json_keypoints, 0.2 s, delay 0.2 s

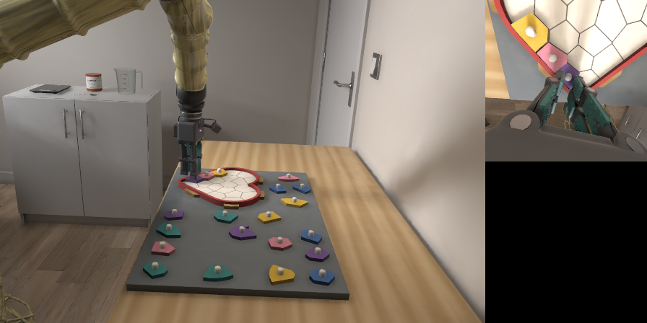R 696 -119 863, 0 0 -100, -72 -69 0, 18. Base. Camera 163 -1203 1310, 52 79 -33, 84 -54 4
{"arm": {"points": [696.2, -118.9, 983.1, 709.6, -105.7, 863.0, 682.1, -132.1, 863.1]}, "base": [0.0, 0.0, 0.000]}

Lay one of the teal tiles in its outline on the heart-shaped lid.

{"arm": {"points": [678.5, -164.9, 1001.3, 696.5, -147.7, 881.3, 660.2, -182.0, 881.3]}, "base": [0.2, 0.0, 0.000]}
